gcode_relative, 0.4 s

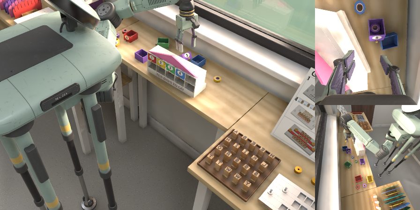R 689 -56 1045, -4 -14 -99, 96 -29 0, 62. Base. Camera -265 -789 1862, 51 48 -71, 70 -71 2

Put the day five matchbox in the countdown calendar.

G91 G1 X21.6 Y27.1 Z-17.9 A-12.1 B3.8 C1.7 S61.8
